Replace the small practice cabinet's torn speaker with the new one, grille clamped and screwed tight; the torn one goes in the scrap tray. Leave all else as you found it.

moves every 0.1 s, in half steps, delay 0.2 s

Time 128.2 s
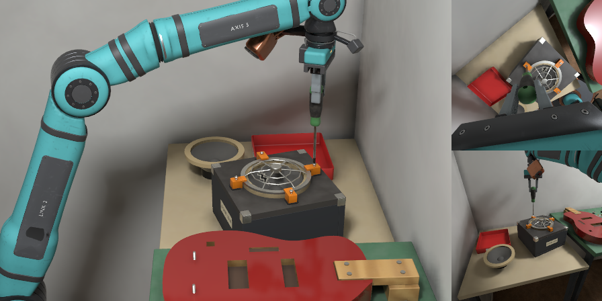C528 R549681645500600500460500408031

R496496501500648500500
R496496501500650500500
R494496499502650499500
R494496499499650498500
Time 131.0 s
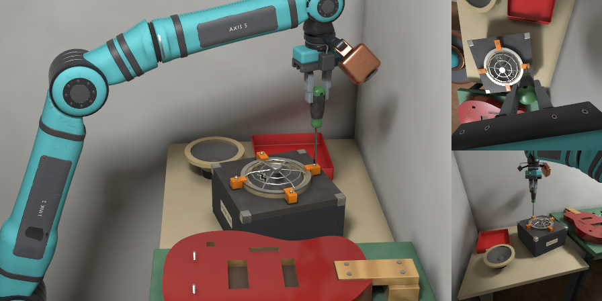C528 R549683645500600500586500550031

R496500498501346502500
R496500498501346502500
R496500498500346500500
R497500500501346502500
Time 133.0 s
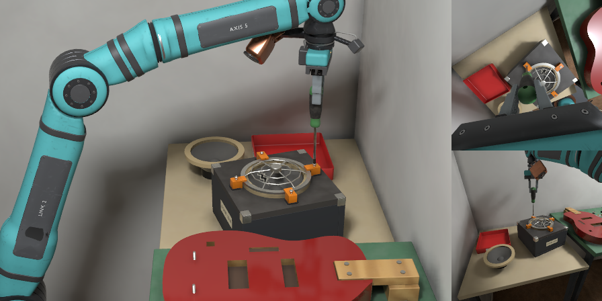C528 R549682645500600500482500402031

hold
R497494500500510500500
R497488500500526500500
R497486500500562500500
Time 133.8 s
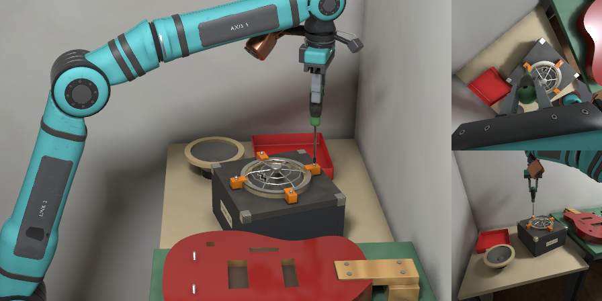C528 R549681644500600499461499408031

R496496501502644499500
R496496501502644499500
R496496501500644500500
R496496501500644500500
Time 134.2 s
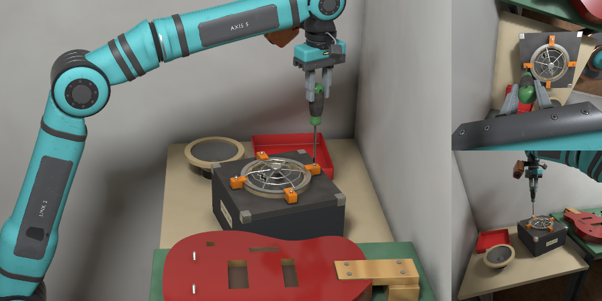C528 R549681644499600500409499460031

R496496501500644500500
R496496501499644498500
R496496501499644498500
R496496501499644498500
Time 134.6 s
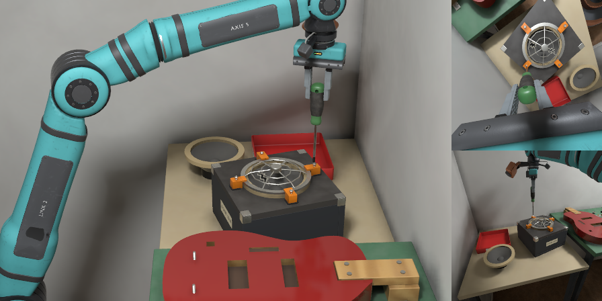C528 R549681645499600500407499536031

R496496501499644498500
R497496502499644498500
R497498502500638500500
R497504502500602500500
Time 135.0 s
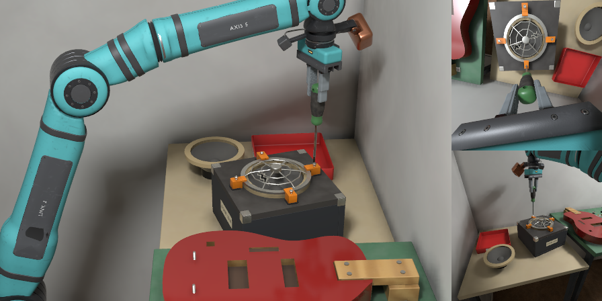C528 R548681645499600500459499591031

R496510501500552500500
R497508500499480498500
R496504501499418498500
R497500500500378500500
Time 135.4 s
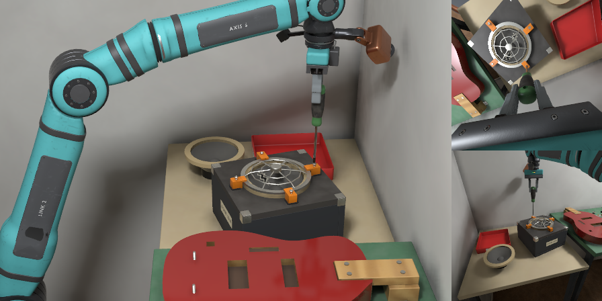C528 R548682645500600501519499598031

R497500500500360500500
R499500498501354502500
R499500498501352502500
R499500498501352502500
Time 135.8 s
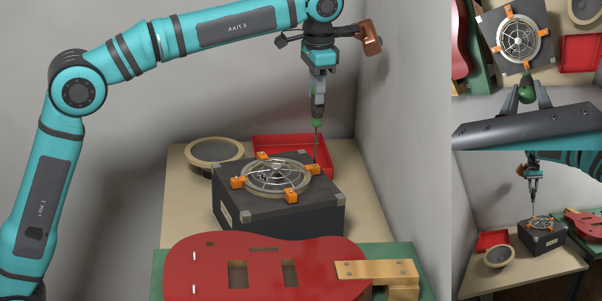C528 R548682645500600500468500595031

R497500500501352502500
R498500501500352500500
R498500501500352500500
R498500501501352502500
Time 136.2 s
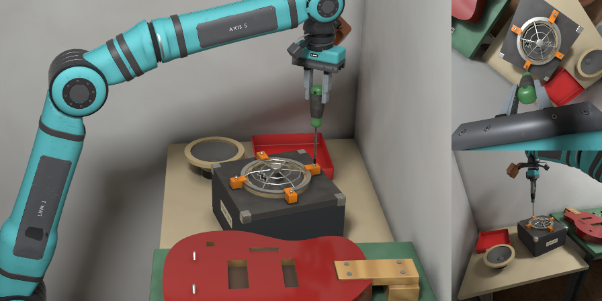C528 R549682644500600500410500543031

R500500500501350502500
R498500501501350502500
R498500501500350500500
R497500502500352500500
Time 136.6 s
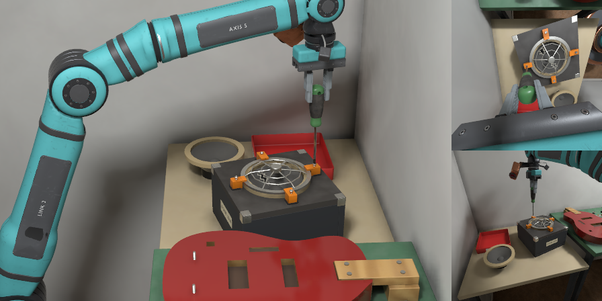C528 R549682644500600500407500464031

R497500502500360500500
R497500502498396501500
hold
hold
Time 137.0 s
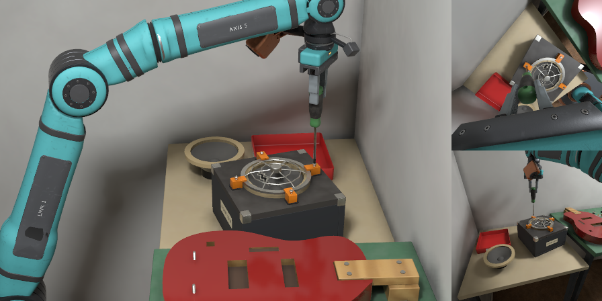C528 R549682644501600500461500408031

hold
hold
hold
R497498500501500502500
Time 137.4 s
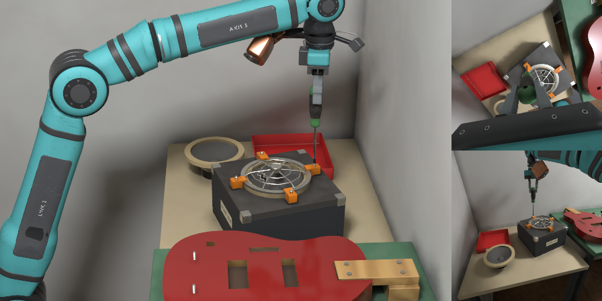C528 R549682645500600500486500401031

R497494500
R496486501501504502500
R494480502500512500500
R489476505500532500500
R483478507500556500500
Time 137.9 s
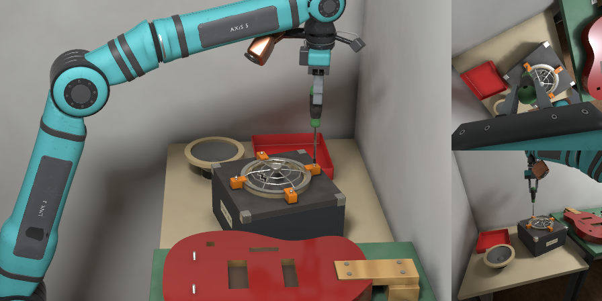C528 R549682645500600500486500401031

R475484513500588500500
R469488515500614500500
R463492517500632500500
R463494517500640500500
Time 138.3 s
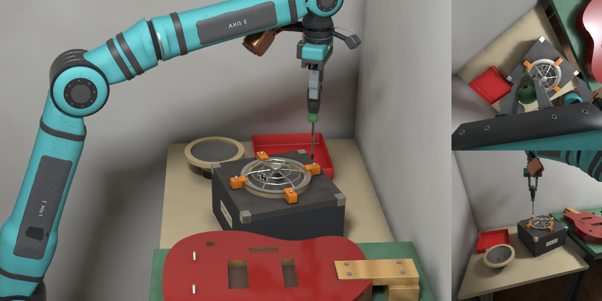C528 R547679646500600500462500408031

R461494518500644500500
R461494518502646499500
R461494518502648499500
R461496518502648499500
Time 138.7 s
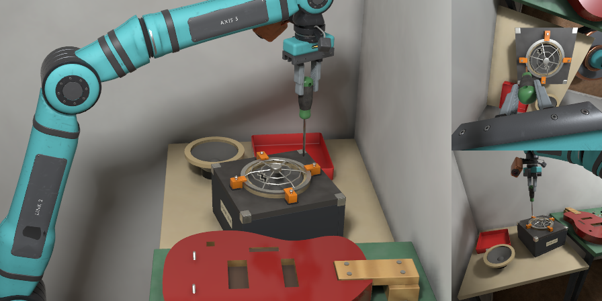C528 R542679648499600499410499457031

R462496520500648500500
R462496520500648500500
R462496520499648498500
R461496518499648498500
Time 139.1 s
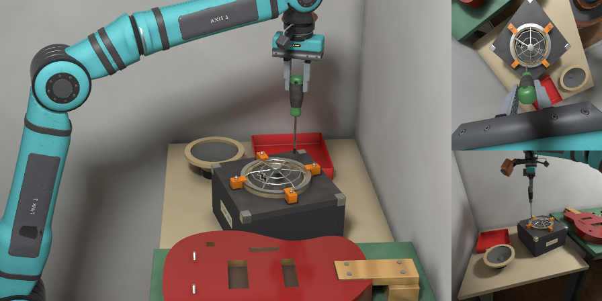C528 R537678651499600500406499535031

R460494519499646498500
R460494519500646500500
R461496518500646500500
R462496520500648500500
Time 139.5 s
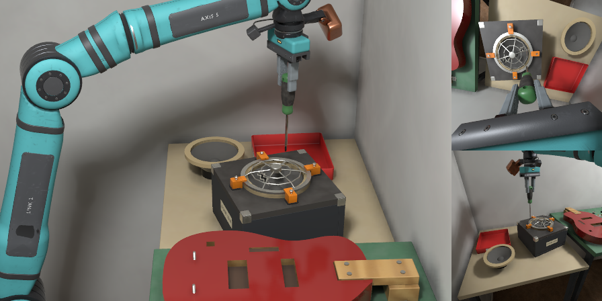C528 R531678654500600500460500592031

R461496518497648500500
R460496519497646500500
R461496518498646501500
R463496517500642500500
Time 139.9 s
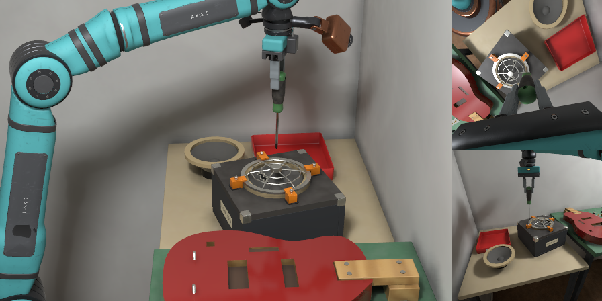C528 R525678657500600501538499592031

R467500516500630500500
R470504514500610500500
R478508511500578500500
R486510508500548500500
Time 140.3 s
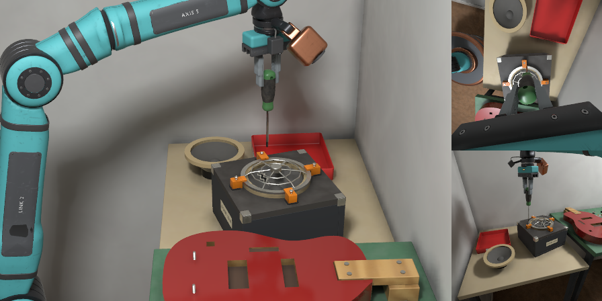C528 R520678659500600500592499540031

R492506503500524500500
hold
R497498500500504500500
hold
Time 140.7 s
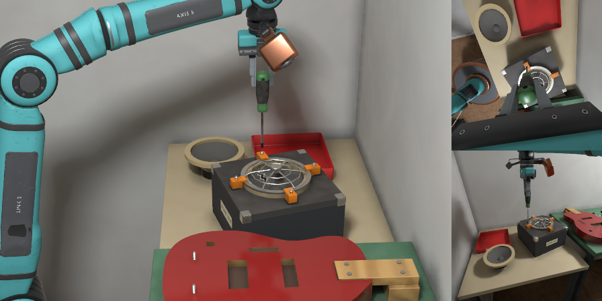C528 R518680661501600500600499506031

R497498500500502500500
hold
hold
R497502500
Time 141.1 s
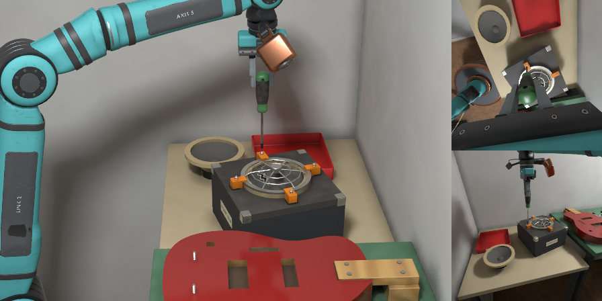C528 R518680661500600500600500504031

R497508500500498500500
R497514500
R497518500500490500500
R497514500500452500500
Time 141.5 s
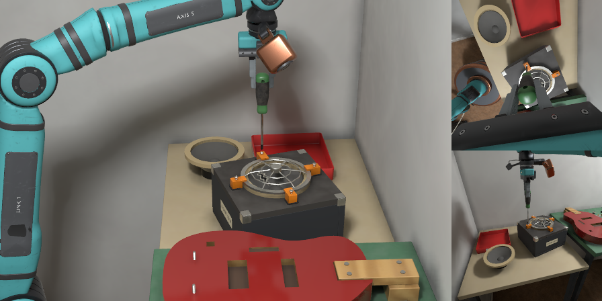C528 R518681661500600500600500504031

R496508498500408500500
R494502499500372500500
R496502501500354500500
R496500498500348500500
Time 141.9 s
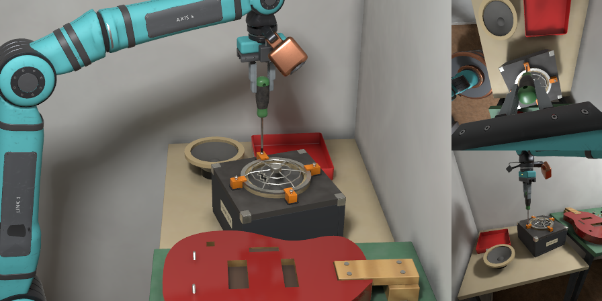C528 R517683661500600500595500532031

R496500498500346500500
R496500498501346502500
R496500498500346500500
R497500500500346500500
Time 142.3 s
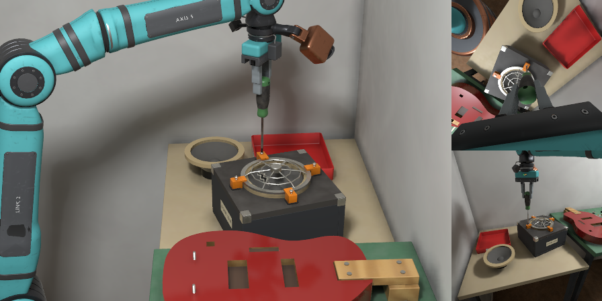C528 R517683661500600500542500591031

R499500498500348500500
R499500498501350502500
R499500498501348502500
R499500498501346502500
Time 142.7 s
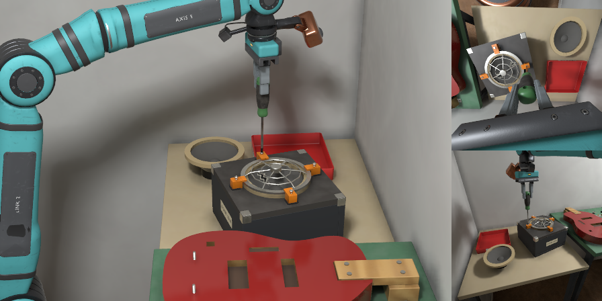C528 R517683661500600500461500592031

R499500498500346500500
R499500498500346500500
R500500500501346502500
R500500500501346502500
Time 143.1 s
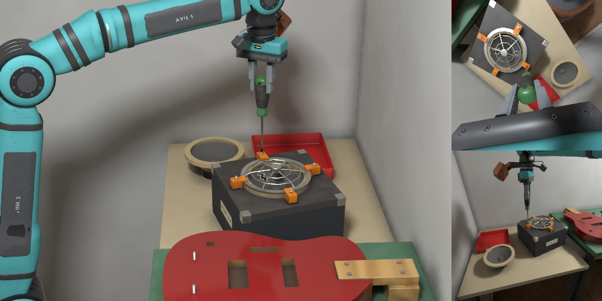C528 R517683660500600500406500534031

R500500500498346501500
R500500500500344500500
R498500501500344500500
R498500501500344500500
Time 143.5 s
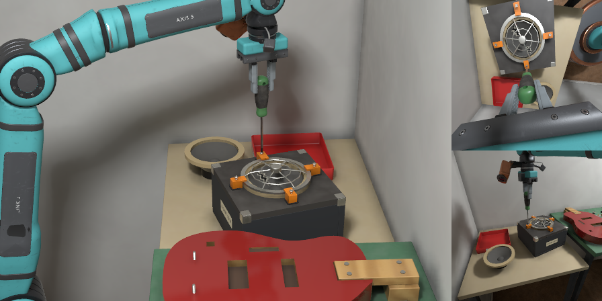C528 R518683660500600500412500453031

R500500503498346501500
R500500503498348501500
R500500503498384501500
R498500501500428500500
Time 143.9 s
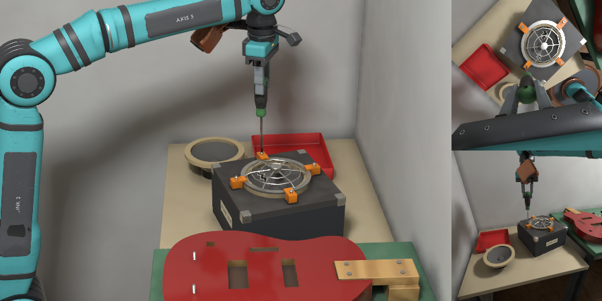C528 R518683660500600500476500403031

hold
hold
hold
hold
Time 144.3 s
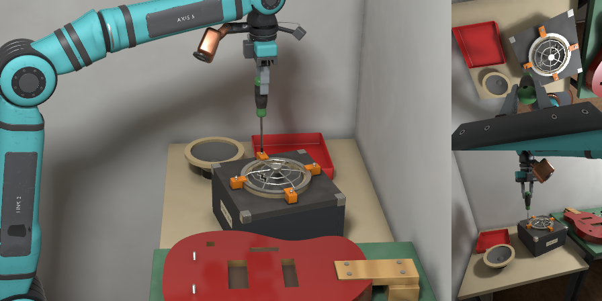C528 R518683661500600500516500401031

R497494500500510500500
R497488500500526500500
R497486500500564500500
R496488498500600500500
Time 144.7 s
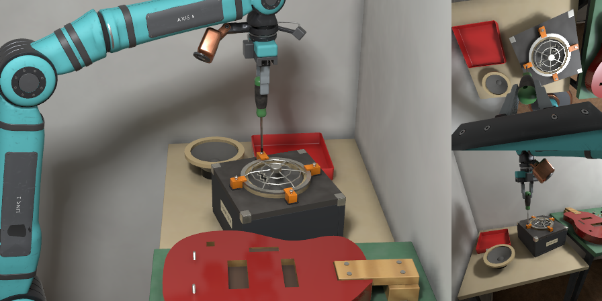C528 R518683661500600500515500401031

R496492498500630500500
R496496498502642499500
R496496498502648499500
R496498498502648499500
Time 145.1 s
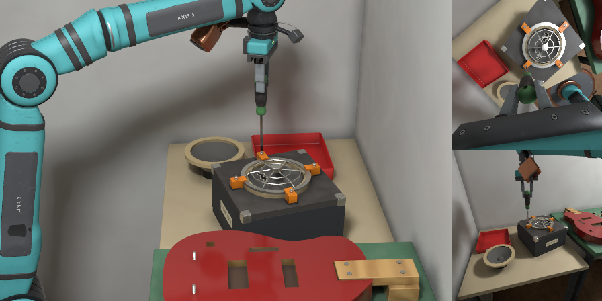C528 R518682660500600499463499407031

R496498498502650499500
R497498500500650500500
R496496501500650500500
R496496501500650500500
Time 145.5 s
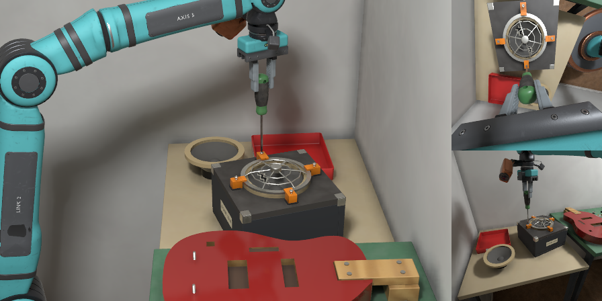C528 R518682660500600500407500462031

R496496501502650499500
R496496501500650497500
R496496501499650498500
R496498501499650498500
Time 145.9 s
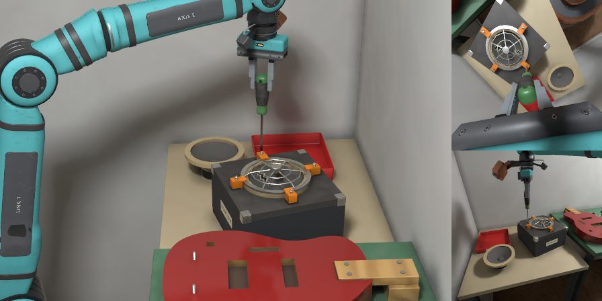C528 R517682660499600500409499542031

R497498502500650500500
R497498502500650500500
R498496501500650500500
R498496501499650498500
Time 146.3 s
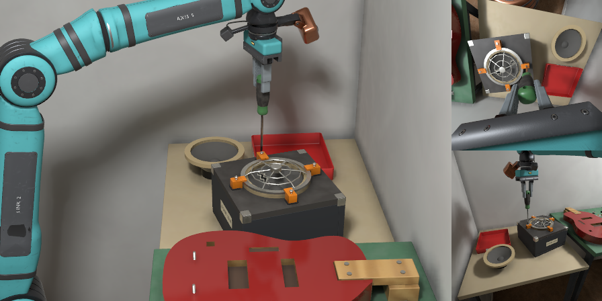C528 R517682661500600500468499595031

R498496501497650500500
R498496501498650501500
R498498501498650501500
R498498501500650500500
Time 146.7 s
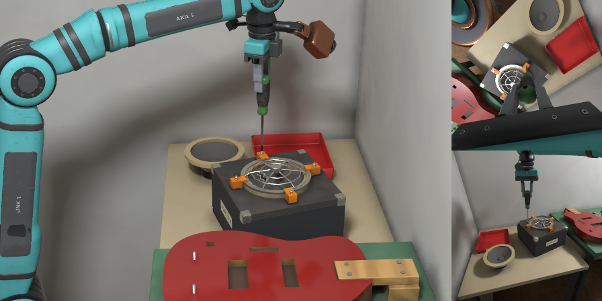C528 R517682661500600500547500588031

R497498500500644500500
R497502500500608500500
R497508500498560501500
R497510500498486501500
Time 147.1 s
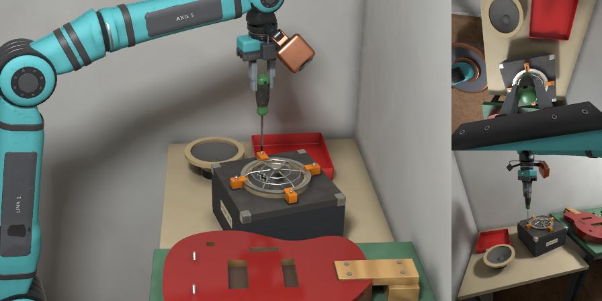C528 R517682661500600501596500528031

R497506500500422500500
R497502500500378500500
R497500500500358500500
R497500500500350500500
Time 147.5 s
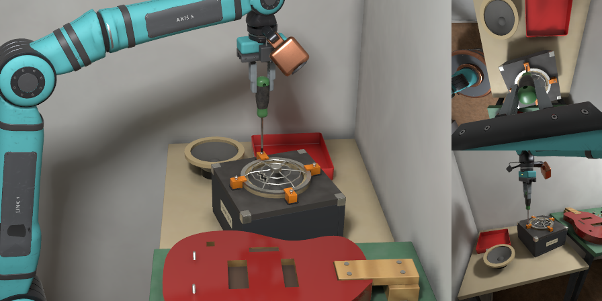C528 R517683661500600500594500534031

R496500498500346500500
R496500498500346500500
R496500498500346500500
R496500498500346500500
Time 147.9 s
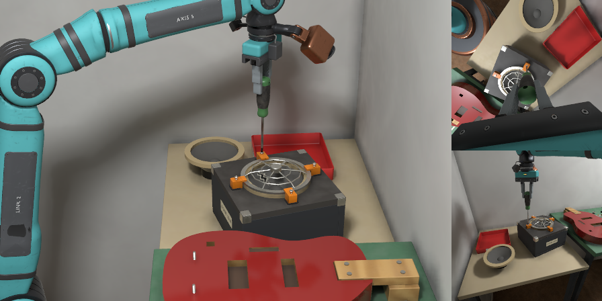C528 R517683661500600500541500591031

R496500498500346500500
R498500497501346502500
R499500498501346502500
R499500498501346502500
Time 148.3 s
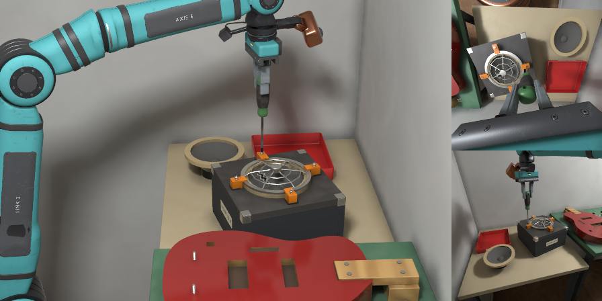C528 R517683661501600500461500592031

R499500498501344502500
R499500498501344502500
R500500500501346502500
R500500500500346500500
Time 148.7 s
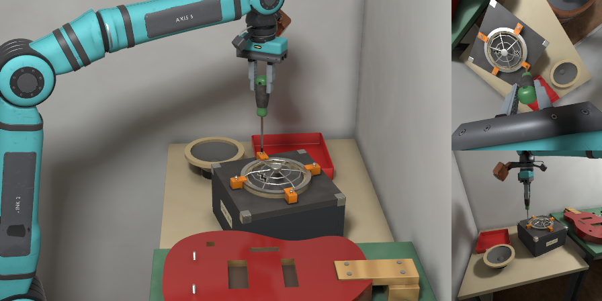C528 R517683660500600500406500533031

R498500501500346500500
R498500501500346500500
R498500501500346500500
R498500501498346501500
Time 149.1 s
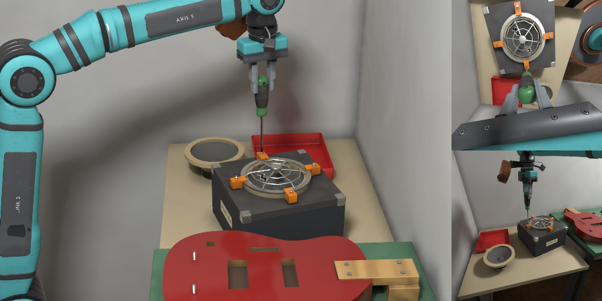C528 R518683660500600500412500452031

R498500501498346501500
R498500501498348501500
R498500501500382500500
R498500501500428500500
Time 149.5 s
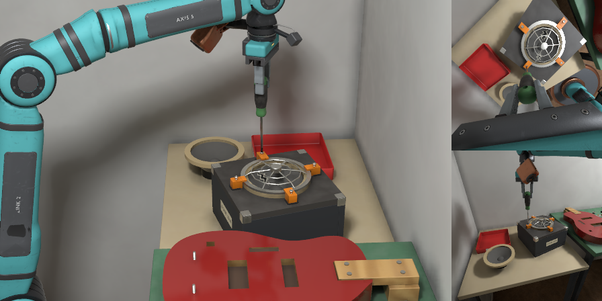C528 R518683660500600500476500403031

hold
hold
hold
R497500500500498500500
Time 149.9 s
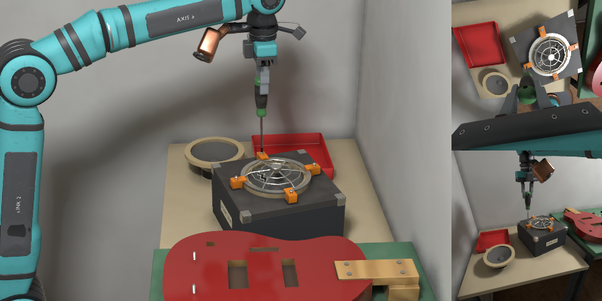C528 R518683661500600500516500401031

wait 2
R497496500500508500500
R497488500500520500500
R497488500500554500500
R497488500500594500500
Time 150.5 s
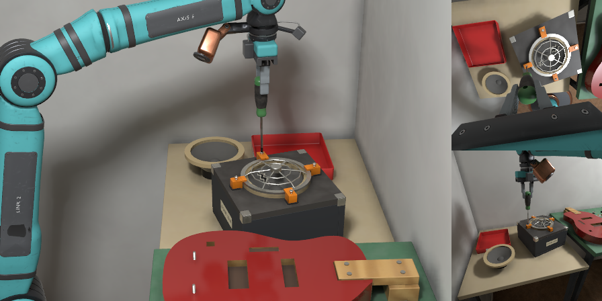C528 R518683661500600500517500401031

R496492498500624500500
R496496498501640502500
R496496498500646500500
R496496498502650499500
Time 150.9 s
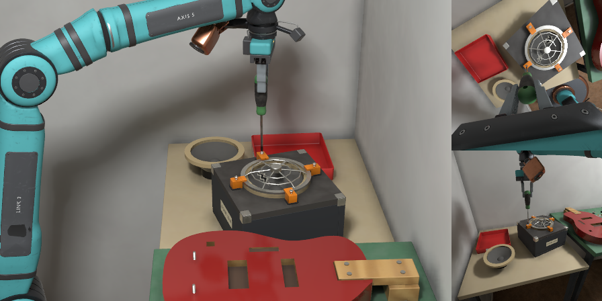C528 R518682660500600499476499403031

R497496500502650499500
R496496501502650499500
R496498501500650500500
R496498501500650500500
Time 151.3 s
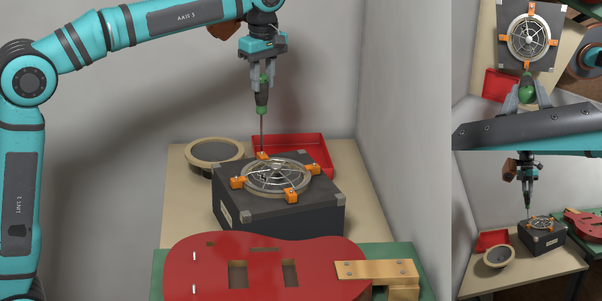C528 R518682660500600500414500449031

R496498501500650500500
R496496501499650498500
R496496501499650498500
R496496501499650498500
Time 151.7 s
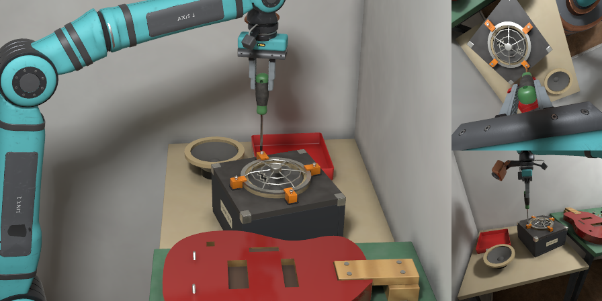C528 R517682660499600500404499528031

R497498500499650498500
R497498500499650498500
R498496501499650498500
R497496502500650500500
